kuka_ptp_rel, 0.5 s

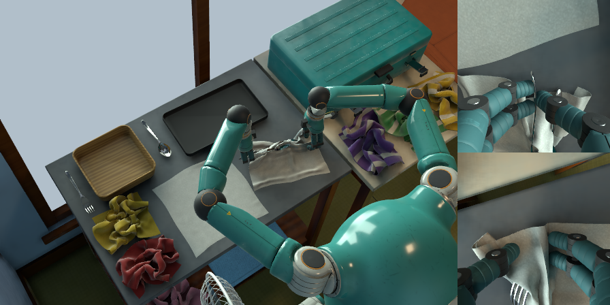R joints 101 56 -65 96 88 -93 -107, 533 -138 800, -3 1 -100, -98 19 3, 29, tips 0 -23 146, 12 23 147, -12 23 147. L joints 107 49 -65 80 -86 91 35, 580 97 830, -7 -13 -99, 95 -33 -2, 0, tips 0 9 144, 12 -6 145, -12 -5 145. Torso joints 355. Base. Camera -211 707 2466, 43 -29 -85, -53 -85 2

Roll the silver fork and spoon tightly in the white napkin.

R: PTP_REL {A1 -0.38, A2 -0.14, A3 -0.15, A4 -0.10, A5 -0.37, A6 0.36, A7 -0.08}
R: GRIP(29.8)
